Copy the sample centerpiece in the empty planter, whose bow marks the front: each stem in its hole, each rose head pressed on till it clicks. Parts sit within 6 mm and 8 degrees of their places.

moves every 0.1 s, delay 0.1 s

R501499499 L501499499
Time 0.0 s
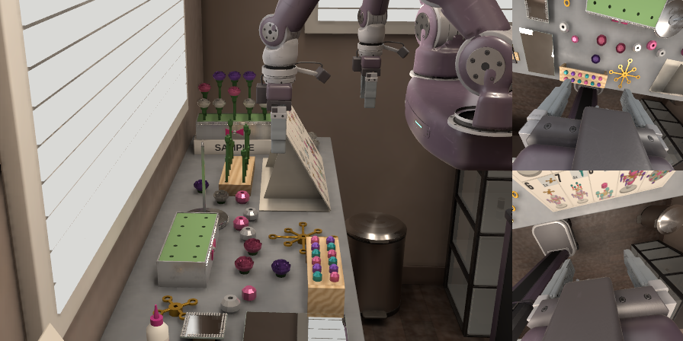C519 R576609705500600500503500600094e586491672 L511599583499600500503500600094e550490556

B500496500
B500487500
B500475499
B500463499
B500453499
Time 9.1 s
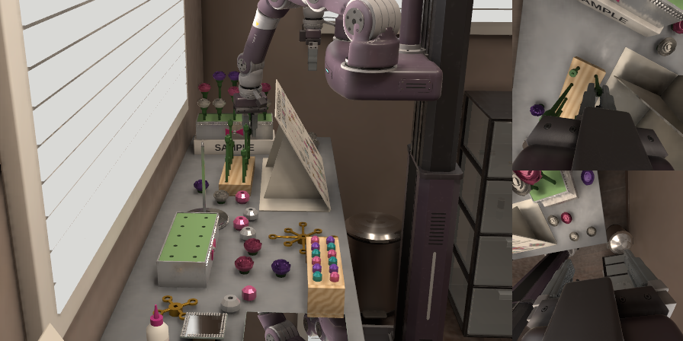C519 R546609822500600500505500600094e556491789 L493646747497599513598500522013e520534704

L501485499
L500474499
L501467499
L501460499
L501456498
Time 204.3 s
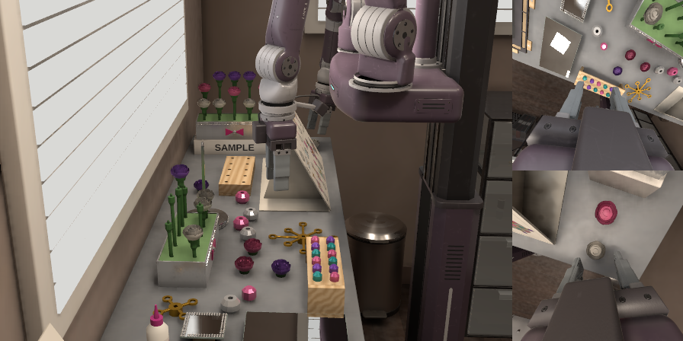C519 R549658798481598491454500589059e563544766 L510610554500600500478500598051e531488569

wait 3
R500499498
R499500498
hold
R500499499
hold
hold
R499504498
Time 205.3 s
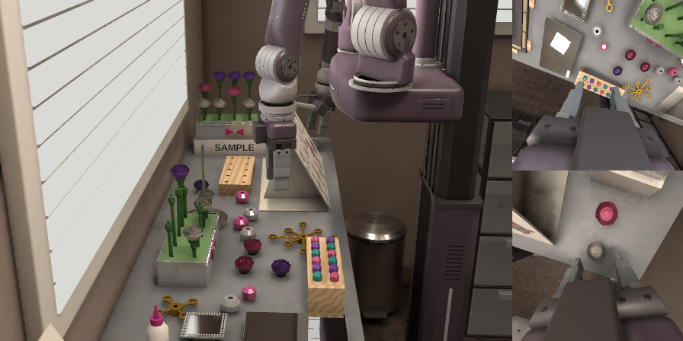C519 R549659797481598491454500589059e563544765 L510610554500600500478500598051e531488569

R498512496
R496520495
R495524496
R496523496
R497519497
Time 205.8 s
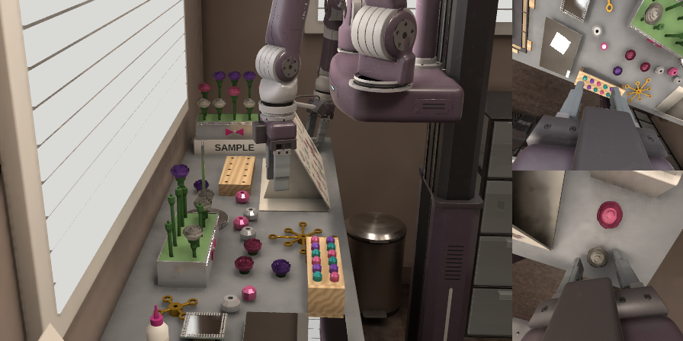C519 R547668796481598490454500589059e562554765 L510610554500600500478500598051e531488569

R498512498
hold
hold
R500499499500500500460
R500499499500500500460
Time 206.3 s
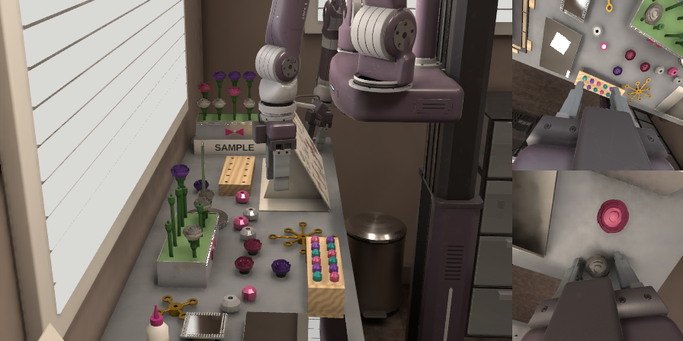C519 R546672795481598490454500589058e561558764 L510610554500600500478500598051e531488569

R500499500500500500460
R501499499500500500490
R501499499500500500490
R500499499500500500490
hold
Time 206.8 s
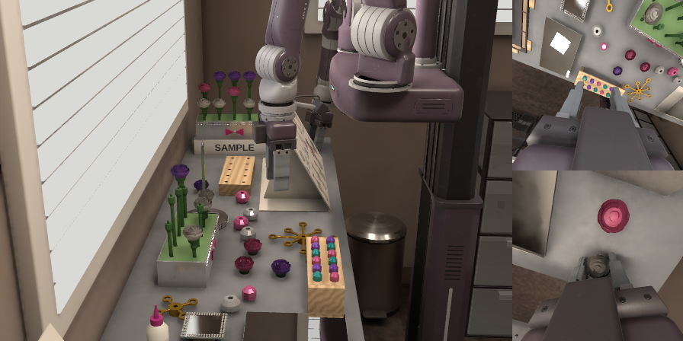C519 R546672795481598490454500589040e561558764 L510610554500600500478500598051e531488569

hold
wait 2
R501491499
R501482499
R500470500
R500461499
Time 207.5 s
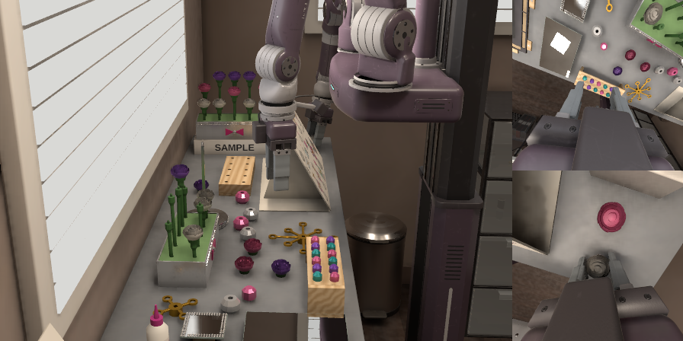C519 R546666795481598491454500589040e561550765 L510610554500600500478500598051e531488569

R500450499
R500445499
R500443499
R500442499
R500442499
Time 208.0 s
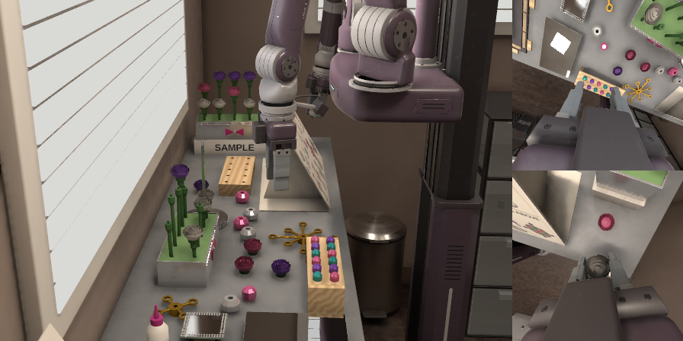C519 R546638796481598491454499589040e562524762 L510610554500600500478500598051e531488569

R500442498
R498443494
R495446488499499500500
R490454475499498500500
R485465462499498500500
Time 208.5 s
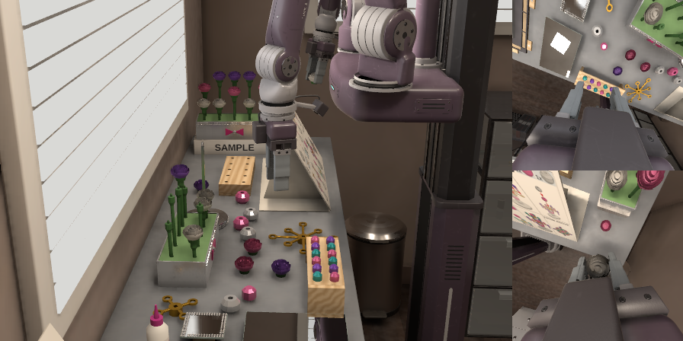C519 R544610790481598491453499588040e561501752 L510610554500600500478500598051e531488569

R482478452499497500500
R480488447499497500500
R479493446499497500500
R480494446499497500500
R480495446499497500500
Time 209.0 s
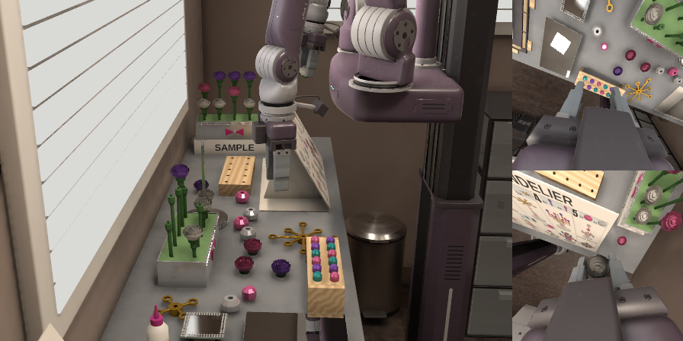C519 R534604764482598491449499586040e555488736 L510610554500600500478500598051e531488569

R480495447499497500500e486486475
R480495446499497501500e486488474
R480495446499497501500
R480495446499497500500
R480495447499497500500
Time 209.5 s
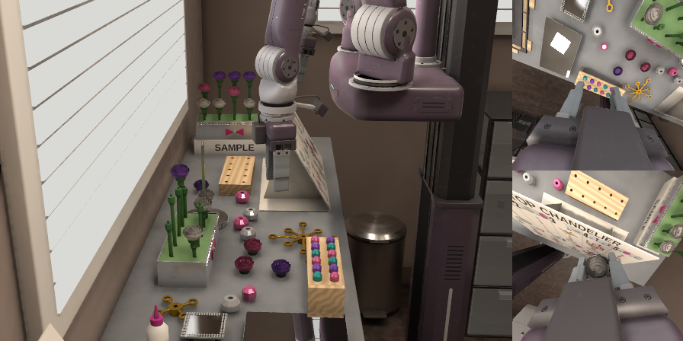C519 R524601736483598490445499583040e548481720 L510610554500600500478500598051e530488569

R480496448502497499500
R480495448505497497500
R480495449507498498500
R480495449507498499500
R479494449505498501500
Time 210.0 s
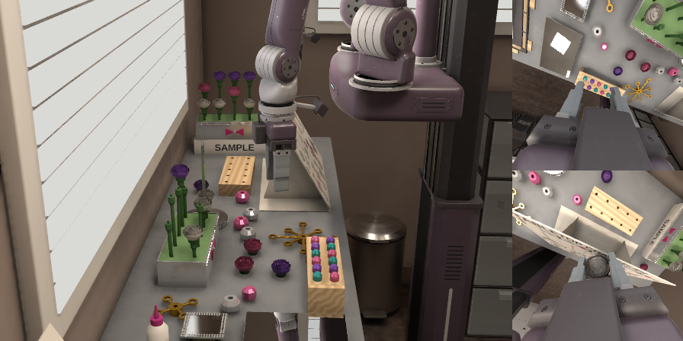C519 R513600709487599500441493581040e539476702 L510610554500600500478500598051e530488569

R479494448502498503500
R478495447498497504500
R478494446496496504500
R478494446495496503500
R478494446494497502500
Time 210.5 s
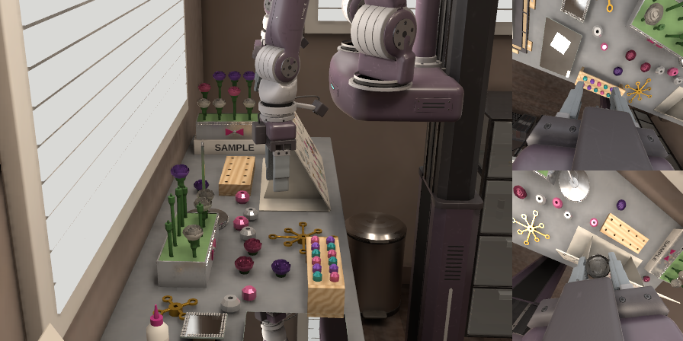C519 R503598681483598499438490578040e532475684 L510610554500600500478500598051e530488569

R477494445492496500500
R478493444490495499500
R479493446492496499500
R480492448495496499500
R480493448497497499500
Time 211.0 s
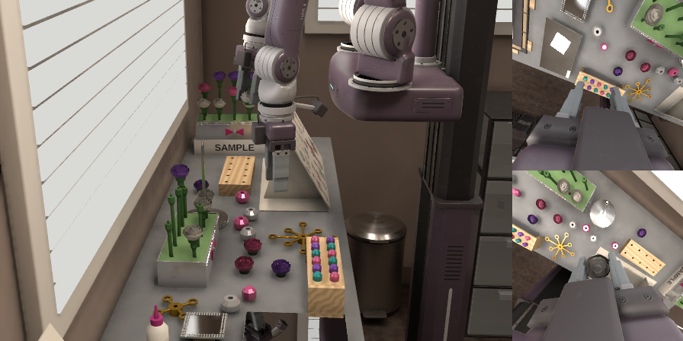C519 R492596653485598487432499574040e527476671 L509610554500600500478500598051e530488569

R479493448498497500500
R479493446499497501500
R480494446499497501500
R480495446499497500500
R480495447499497500500
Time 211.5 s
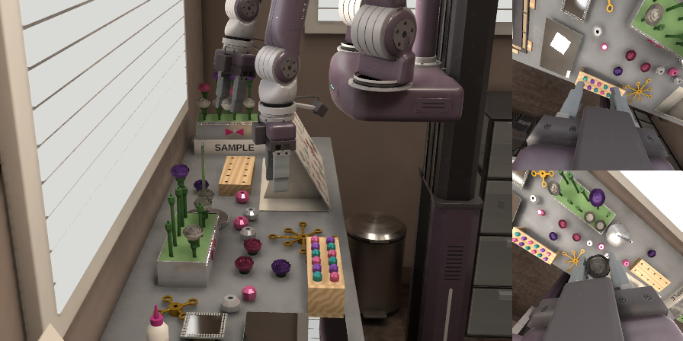C519 R482593625486598486429500570040e525483658 L509610553500600500478500598051e530488569

R480495447499497501500
R480495447499497501500
R480497447499497500500
R481500448499497500500
R482510451498498501500
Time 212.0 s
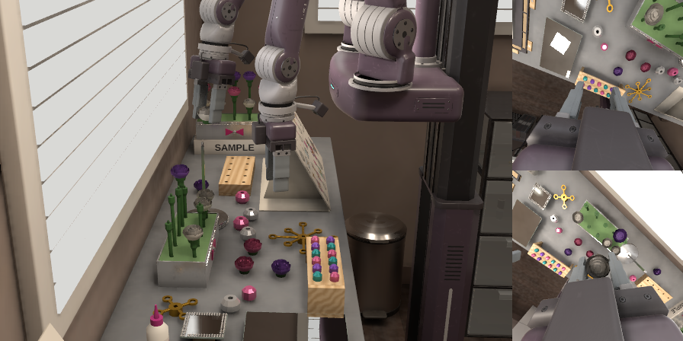C519 R471592597487598486425500567040e520496645 L509610553500600500478500598051e530488569

R484523456498498501500
R489538469499498501500
R494549483
R498555494
R501556499
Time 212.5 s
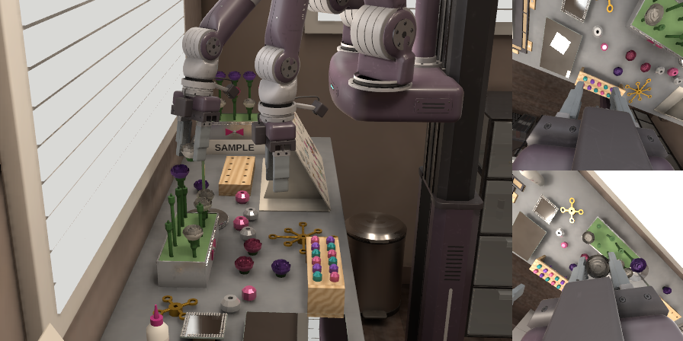C519 R466612583487598485424500565040e514520634 L509610553500600500478500598051e530488569

R502552501
R502547501
R501540501
R501533501
R501524501
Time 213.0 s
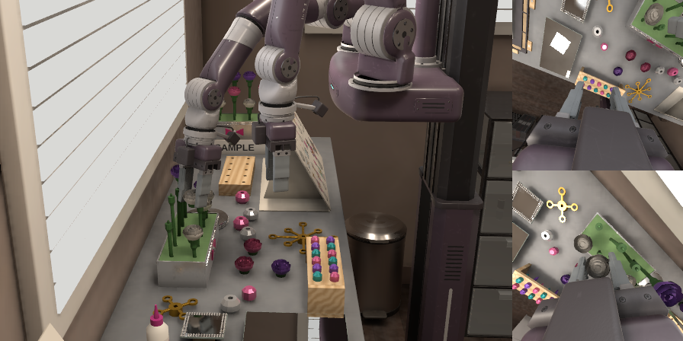C519 R466635583487598485424500565040e512538632 L509610553500600500478500598051e530488569

R501516501
R501508501
hold
hold
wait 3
R502499502
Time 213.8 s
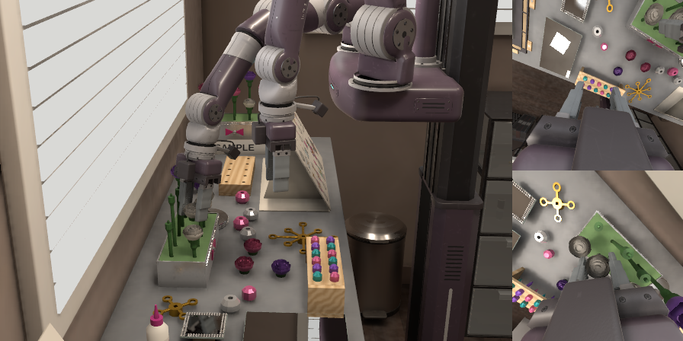C519 R466640583487598484424500565040e512542632 L509610554500600500478500598051e530488569

R502499503
hold
hold
hold
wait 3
R505504504
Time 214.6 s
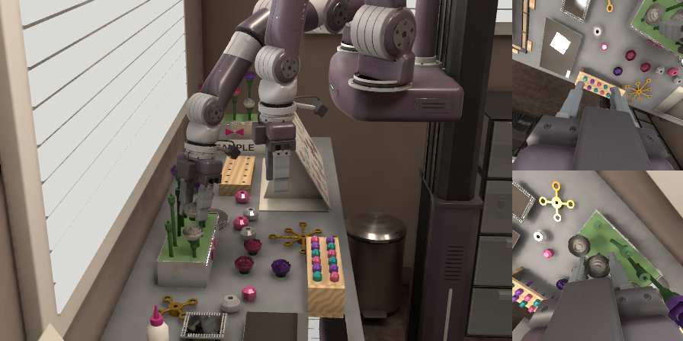C519 R466640583487598484424500565040e512541632 L509610554500600500478500598051e530488569

R508509506
R507510505
R503509502
R499508500
R498507498
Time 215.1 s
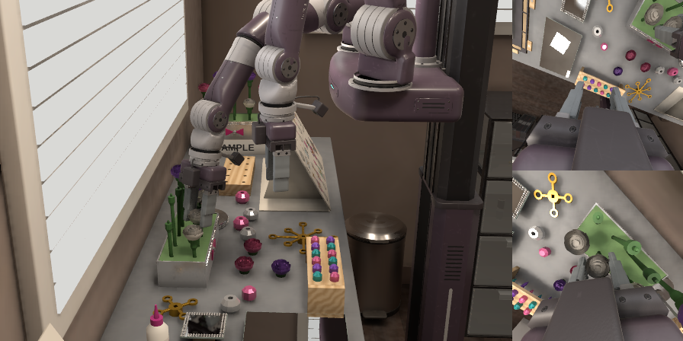C519 R468646585487598485424500565040e512544632 L509610554500600500478500598051e530488569

R498506498
R500506500
R501504501
hold
hold
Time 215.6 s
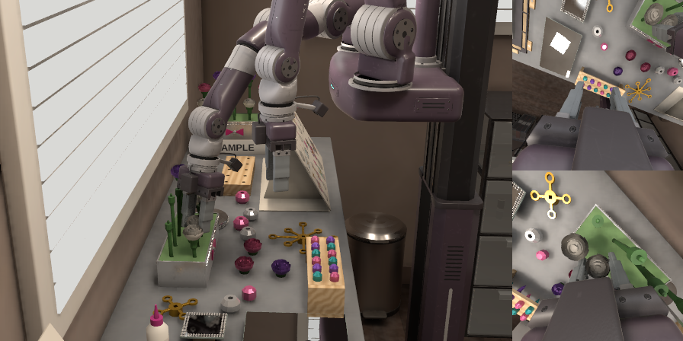C519 R467648584487598484424500565040e512548632 L510610554500600500478500598051e530488569

hold
R502504502
R502507502
R503511503
R503513503
R503507503
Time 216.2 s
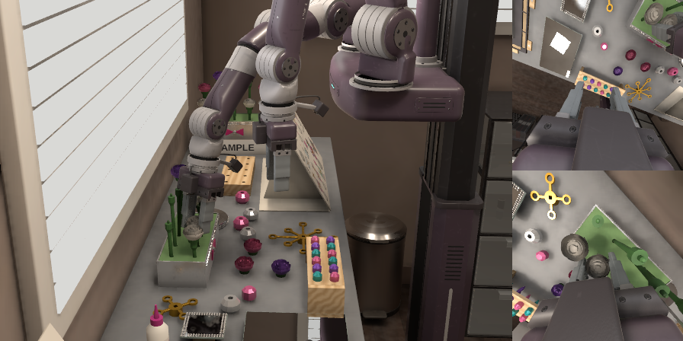C519 R467648584486598484424500565040e512549632 L510610554500600500479500598051e530488569

R503501503
R502499502
hold
hold
hold
